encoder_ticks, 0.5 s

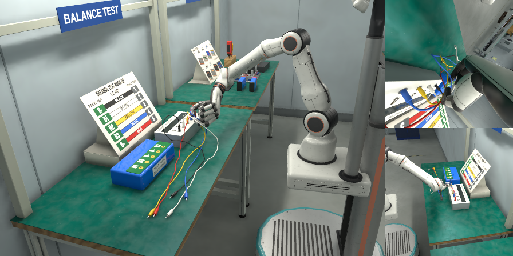R joints 26 18 107 35 90 109, 650 -20 125, 83 47 -32, -56 69 -45, 7, tips 25 46 155, 25 88 157, 9 62 105, -14 57 94, -30 55 84. Torso joints 378. Base. Camera 229 1411 756, 26 -87 -42, -96 -26 -5
2344,2249,3271,2448,3067,3293,7,25,46,155,25,88,157,9,62,105,-14,57,94,-30,55,84,378,0,0,2048

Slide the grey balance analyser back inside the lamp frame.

2188,2258,3215,2270,3011,3214,7,25,47,154,25,87,156,9,62,105,-14,57,94,-30,55,84,378,0,0,2048
